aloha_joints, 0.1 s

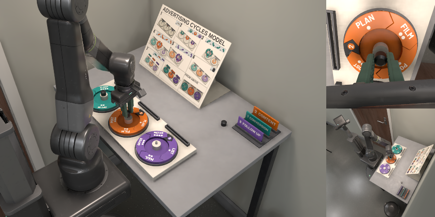R joints -35 19 123 0 38 113, 322 104 83, 0 0 -100, -98 -20 0, 21. Torso joints 468. Base. Camera -210 -767 1040, 46 57 -68, 77 -63 0
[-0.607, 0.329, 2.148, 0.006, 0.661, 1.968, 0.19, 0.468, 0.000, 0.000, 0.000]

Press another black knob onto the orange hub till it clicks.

[-0.607, 0.361, 2.161, 0.007, 0.615, 1.967, 0.00, 0.468, 0.000, 0.000, 0.000]
